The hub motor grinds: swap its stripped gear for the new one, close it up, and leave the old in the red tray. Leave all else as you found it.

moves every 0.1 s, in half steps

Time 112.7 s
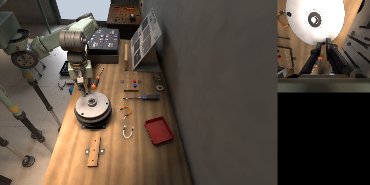C547 R448629371500600500401500486014e437590457

R506500499500624500500e502504500
R506500499500624500500e500500500
R506500497500620500500e500498498
R506500497500620500500e501498496
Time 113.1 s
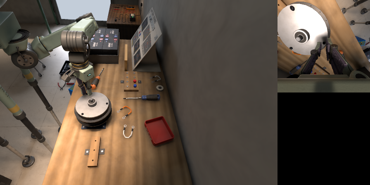C547 R449629370500600500428500569014e437590457

R503500495500620500500e501496496
R503500493500620500500e505504493
R501500494500620500500e503500493
R499500494500622500500e505506493
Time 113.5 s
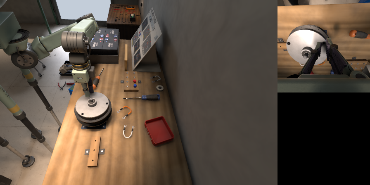C547 R450629369500600500509500600014e438590456

R497500494500620500500e501496496
R497500494500618500500e505504493
R497500494500620500500e503502495
R495500497500612500500e505508495
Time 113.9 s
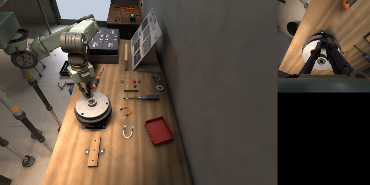C547 R449629368500600500583500556014e438590455

R498500498500572500500
hold
hold
hold
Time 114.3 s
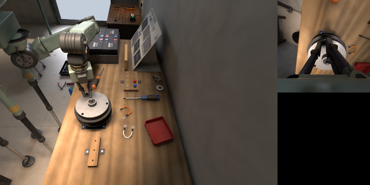C547 R449629368500600500593500537014e439592454

R500500502500450500493
R503500504500400500500
R505498503500380498500e473448511
R503498504500382500500
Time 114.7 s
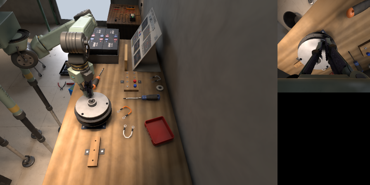C547 R449629368500600500549500587008e436585456

R503500506500380500500e485476507
R501500506500378500497e491490508
R499500506500378500500e495496507
R499500504500380500500e497500507
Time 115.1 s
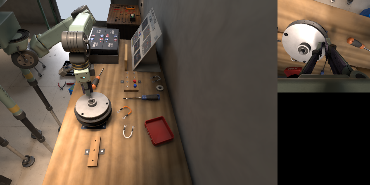C547 R449629370500600500461500592008e433581457

R497500505500380500500e493494505
R497500505500382500500e497498505
R494500503500378500500e495494505
R494500501500376500500e496496503
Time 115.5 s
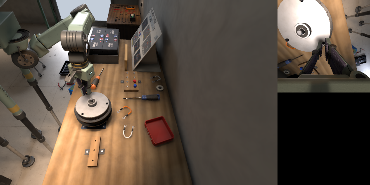C547 R448629371500600500404500528008e432581458

R494500501500380500500e500504502
R494500499500380500500e498496500
R495500497500380500500e500496498
R495500497500376500500e502502498
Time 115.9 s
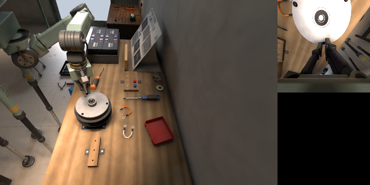C547 R447629370500600500418500442008e432580459

R495500495500378500500e502502498
R497500494500380500500e503502495
R499500494500378500500e507506495
R499500494500380500500e505504495
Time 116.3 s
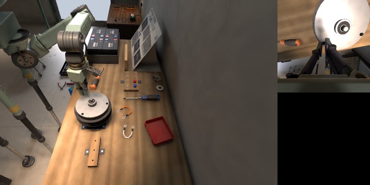C547 R447629369500600500494500400008e433581458

R501500494500378500500e503500495
R503500493500380500500e505506495
R503500493500380500500e507508495
R505500495500380500500e502500498
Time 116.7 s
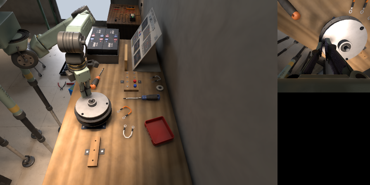C547 R447628368500600500574500432008e434582456

R506500497500378500500e489476498
R506500497500388498500
R504498499500430498500
R500496500500472500500
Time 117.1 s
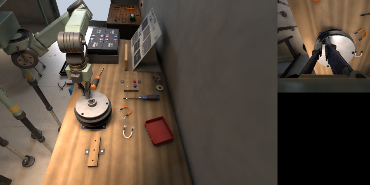C547 R448628367500600500600500491008e430575456

hold
hold
hold
R500490500
R502478498500508500500
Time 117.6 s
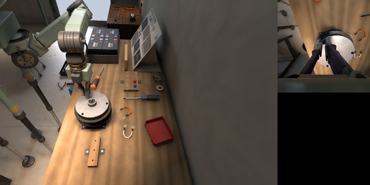C547 R448627367500600500600500491008e430574456

R504448487500542500500
R505428471500580500500e526512461
R513444447500600500500e541526436
R522478429500608500500e548534418
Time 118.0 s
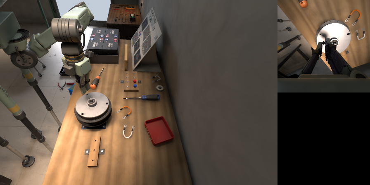C547 R449615361500600499584500445008e435577448

R525496422502610500500e545536413
R524502427500608498500
R524506431500610498500
R527510432500610498500
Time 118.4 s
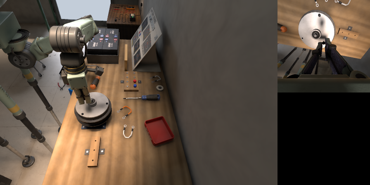C547 R454615346500600500517500402008e443584430

R527516432500612500500e510512431
R527522432500612500500e506512434
R528534438498612498500e508524444
R526552442498614498500e508526452
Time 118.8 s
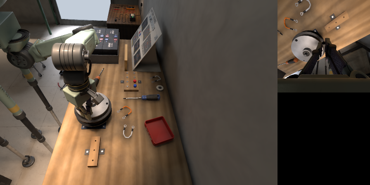C547 R460620331499600500440500420008e445588415

R523574457500612498500e507528470
R517588469500606498500e511540484
R511582484498580498500
R507562493498550500500
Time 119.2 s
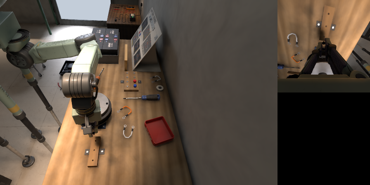C547 R464636324500600500402500481008e447596410

R502540500498524500500
R500524500
R500512500
hold
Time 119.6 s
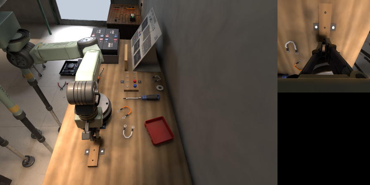C547 R464643324500600500400500492008e448599411

hold
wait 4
R500502500
R500506500
R498510500
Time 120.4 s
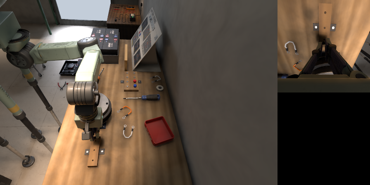C547 R464643324500600500400500492008e448600411

R498510498
R498510498
R500510500
R500512500
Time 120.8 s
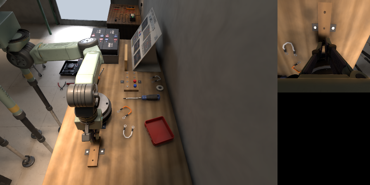C547 R464645324500600500400500492008e448601412

R500512500
R500510500
R500510500
R500510500
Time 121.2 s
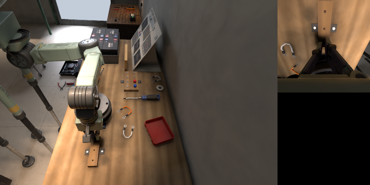C547 R464648324500600500400500492008e448602412

R500512500
R500508500
R500504500
R500500500
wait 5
R500500500500500500507
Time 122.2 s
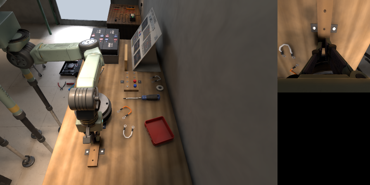C547 R463649324500600500400500492008e449602412

hold
hold
hold
R500496500
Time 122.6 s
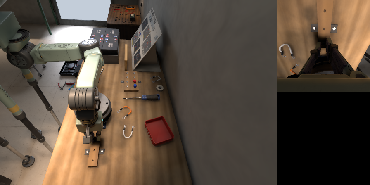C547 R463649324500600500400500492015e449602412

R500486500500504500500
R500470500500518500500
R502452502500556500500
R503440504500588500500e489456498
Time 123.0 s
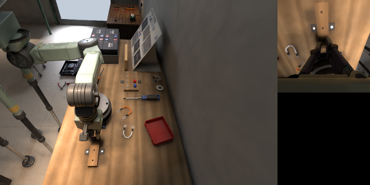C547 R464643324500600500401500510015e448600411

R501438504500604500500e489454496
R499446504500606498500
R498452502500608500500
R495456507502608500500e492474499
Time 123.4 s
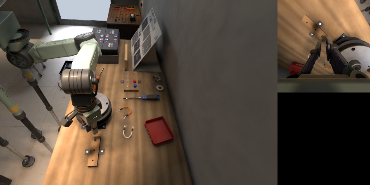C547 R464631325500600500436500577015e446593411

R488460512500608500500e492470510
R483468521500608500500
R478478526500608500500
R475486529500606500500e497490531
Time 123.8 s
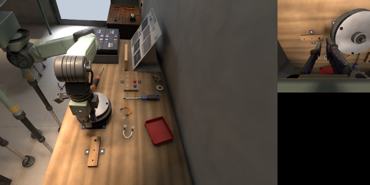C547 R460624329500600500511500599015e446590414

R469492534500606500500e496488537
R466498537502606500500
R464506539500606500500e500502545
R468514536500598502500e498498543
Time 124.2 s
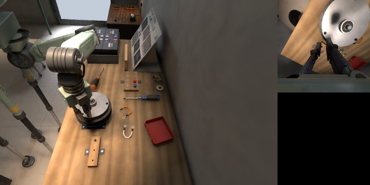C547 R453624336500600499578500563015e445589423

R478522526502574500500e501508528
R490528510502544500500
R496524503500520502500
R500514500500504502500
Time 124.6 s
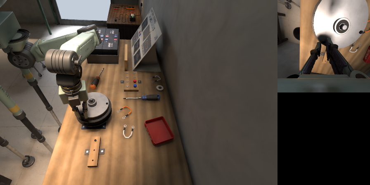C547 R450628340500600500596500529015e446592427

R500506500
hold
hold
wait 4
R500502500500500500485
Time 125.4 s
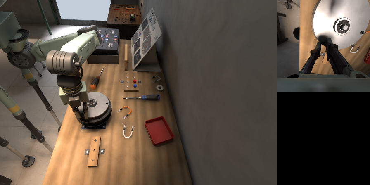C547 R450629340500600500596500529015e446592427

hold
hold
hold
hold
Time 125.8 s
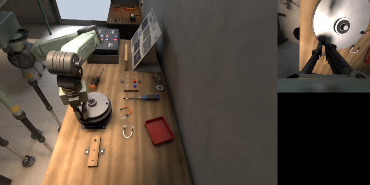C547 R450629340500600500596500529008e446592427

hold
R502500500500486500500
R504500501500440500500
R505500503500400500500
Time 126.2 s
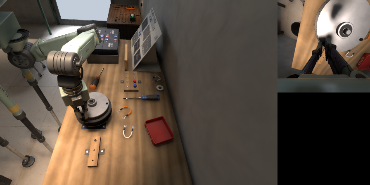C547 R450629340500600500584500555008e446591427

R505500505500382500500
R505500505500378500500
R503500506500380500500
R501500506500378500500
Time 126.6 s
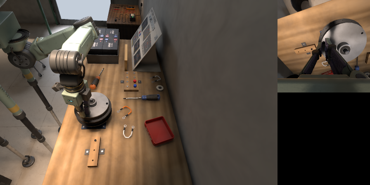C547 R451629341500600500510500600008e443584430

R499500506500378500500e493486507
R499500506502380500500e497494505
R497500505500382500500e500502502
R496500503500380500500e499498504
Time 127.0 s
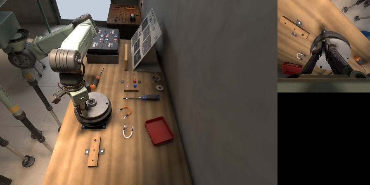C547 R451629343500600500429500570008e442582431

R496500503500378500500e500502502
R496500501500380500500e502504502
R496500499500376500500e500502502
R496500499500380500500e500500500
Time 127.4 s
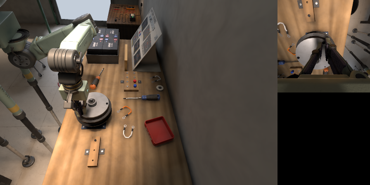C547 R449629343500600500401500489008e442582432

R495500497500378500500e500498498
R497500494500376500500e500498498
R497500494500376498500e499496496
R499500494500378498500e503506495
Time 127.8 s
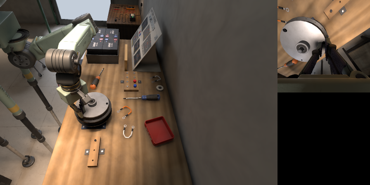C547 R448629342500600500447500415008e442581431

R501500494500380500500e499498496
R501500494500380500500e501502494
R503500493500378498500e501500494
R505500493500378498500e505508493
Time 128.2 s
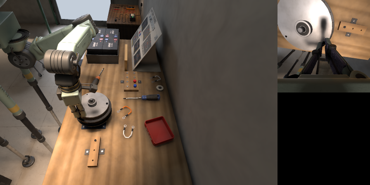C547 R448629341500600500533500406008e442582430

R505500495500380500500
R507500495500378500500e491480497
R508500497500378500500e497492496
R508500499500392498500e497494496
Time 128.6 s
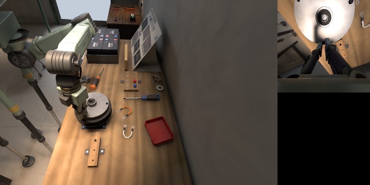C547 R449629340499600500594500465008e441580429

R504500499502438498500
R502500500502480500500
R502500500500498500500
hold
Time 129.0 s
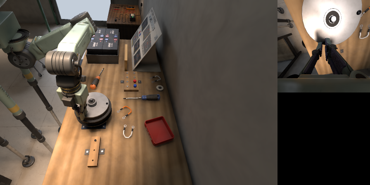C547 R449629340500600500598500483008e441579429

hold
R498500502500550500510
R496500503500600500506
R497500505500622500500
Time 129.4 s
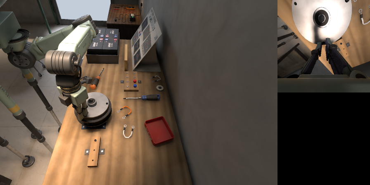C547 R449629340500600500581500441014e442582429

R495500505500620500500e516540499
R497500505500624500500
R499502504500620500500
R499502506500618500500e503510504
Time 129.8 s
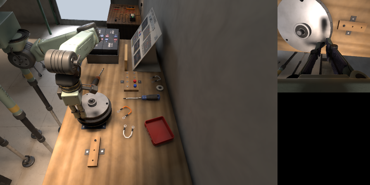C547 R448629341500600500504500400014e445590429

R499500506500620500500
R501500508500622500500e499498506
R505500505500622500500e499498506
R505500505500622500500e497492507
